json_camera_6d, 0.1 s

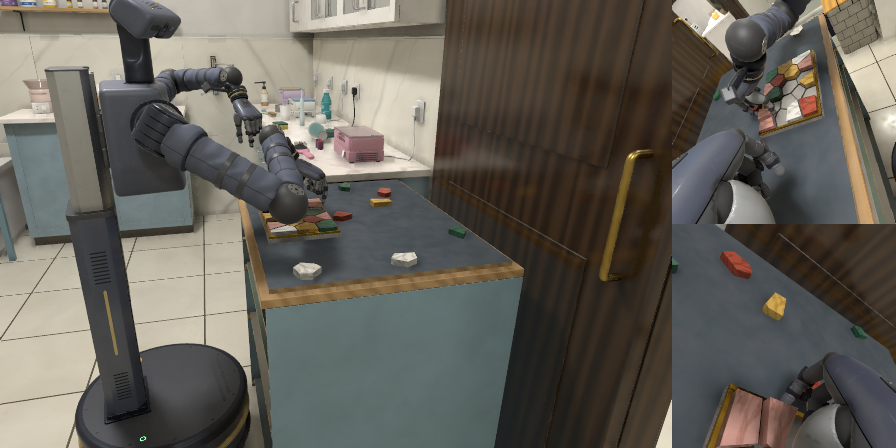R -69 -72 1412, 4 93 36, 100 -5 2, 27, tips 15 17 124, 15 74 125, 6 45 63, -10 43 56, -22 42 50. L -299 -274 1563, -1 93 36, -61 -29 73, 40, tips 15 -9 125, 15 -85 126, 7 -44 74, -10 -41 66, -21 -39 60. Base. Camera 1334, 1 -93 -36
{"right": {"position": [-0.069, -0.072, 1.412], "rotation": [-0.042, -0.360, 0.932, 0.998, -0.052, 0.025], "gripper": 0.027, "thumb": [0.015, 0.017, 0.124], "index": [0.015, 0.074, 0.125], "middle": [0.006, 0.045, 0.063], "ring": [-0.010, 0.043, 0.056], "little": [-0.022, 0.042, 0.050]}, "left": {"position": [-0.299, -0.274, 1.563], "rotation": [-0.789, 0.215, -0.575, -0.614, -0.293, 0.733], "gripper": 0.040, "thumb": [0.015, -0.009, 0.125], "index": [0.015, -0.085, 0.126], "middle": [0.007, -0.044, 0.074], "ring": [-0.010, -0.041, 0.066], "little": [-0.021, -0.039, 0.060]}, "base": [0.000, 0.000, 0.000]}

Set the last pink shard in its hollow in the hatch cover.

{"right": {"position": [-0.069, -0.064, 1.415], "rotation": [-0.038, -0.371, 0.928, 0.997, -0.079, 0.010], "gripper": 0.012, "thumb": [0.016, 0.030, 0.122], "index": [0.016, 0.063, 0.123], "middle": [0.006, 0.045, 0.063], "ring": [-0.010, 0.043, 0.056], "little": [-0.021, 0.041, 0.051]}, "left": {"position": [-0.299, -0.274, 1.563], "rotation": [-0.789, 0.215, -0.575, -0.614, -0.293, 0.733], "gripper": 0.040, "thumb": [0.015, -0.009, 0.125], "index": [0.015, -0.085, 0.126], "middle": [0.007, -0.044, 0.074], "ring": [-0.010, -0.041, 0.065], "little": [-0.021, -0.039, 0.060]}, "base": [0.000, 0.000, 0.000]}
